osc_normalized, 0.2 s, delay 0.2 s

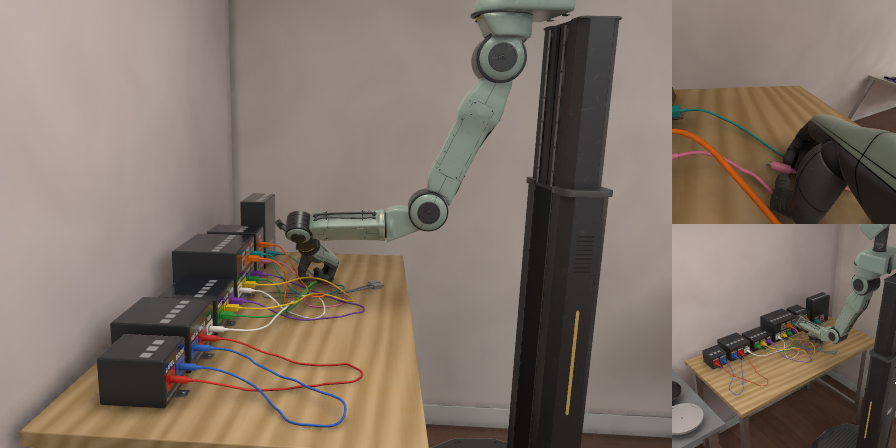R 533 -227 1, 24 -33 -91, -81 -59 0, 6, tips 22 38 129, 24 74 130, 8 52 90, -14 48 80. Base. Camera 535 1437 525, -4 -98 -20, -100 4 1

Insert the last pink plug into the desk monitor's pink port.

[0.002, 0.000, -0.001, 0.000, 0.000, 0.000, 0.88, 0.000, 0.000, 0.000, 0.000, 0.000, 0.000, 0.000, 0.000, 0.000, 0.000, 0.000, 0.000, 0.000, 0.000, 0.000]
